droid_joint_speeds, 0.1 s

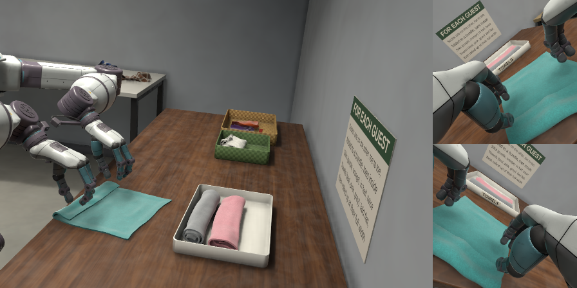R joints 137 51 -109 140 38 -86 101, 628 -132 868, 21 -4 -98, 97 -10 21, 31, tips 21 32 153, 30 83 154, 6 84 154. L joints 117 48 -86 133 37 -77 75, 663 45 868, 21 -4 -98, -94 26 -21, 30, tips 22 -33 153, 30 -83 155, 6 -84 154. Torso joints 293. Base. Camera 1093 -1069 1402, -10 94 -33, 99 14 9

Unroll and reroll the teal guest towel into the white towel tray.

[0.00, 0.00, 0.04, 0.11, 0.27, -0.03, 0.02, 0.74, 0.000, 0.000, 0.000, 0.000, 0.000, 0.000, 0.000, 0.000, 0.000, 0.02, 0.01, -0.02, 0.14, 0.21, -0.19, 0.04, 0.75, 0.000, 0.000, 0.000, 0.000, 0.000, 0.000, 0.000, 0.000, 0.000, -0.006, 0.000, 0.000, 0.00]
